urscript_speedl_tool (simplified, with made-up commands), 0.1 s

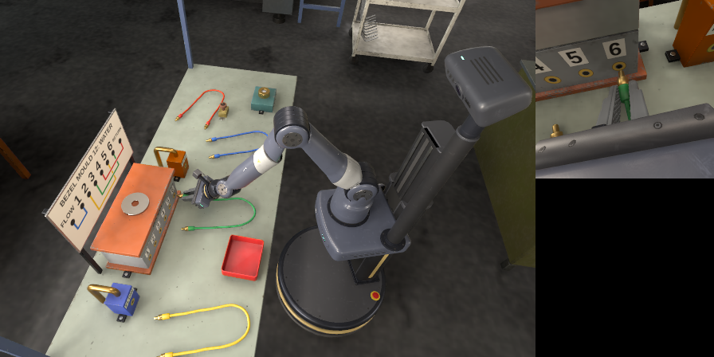R -271 1074 737, -78 59 21, 15 -15 98, 15. Base. Camera 1975, 3 79 61, 100 -4 0

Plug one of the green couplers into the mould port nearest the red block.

speedl(in_tool([0.024, 0.005, 0.032, 0.00, 0.00, 0.00]), a=5)
rq_move(254)
set_base([0.000, 0.000, 0.00])
